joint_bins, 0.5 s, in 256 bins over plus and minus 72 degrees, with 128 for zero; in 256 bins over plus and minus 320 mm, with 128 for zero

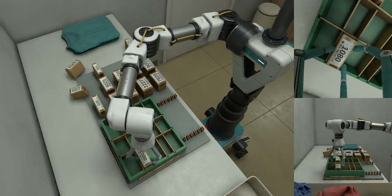R joints 103 12 -92 65 -86 92 53, 631 52 78, -1 0 -100, -100 0 1, 50, tips 0 -29 201, 26 18 200, -27 18 200. Torso joints 244. Base. Camera 751 301 875, -28 -50 -82, -87 50 -1

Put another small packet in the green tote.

133 134 131 132 131 134 126 101 128 121 128 133 130 128 123 131 128 128 128 128 128
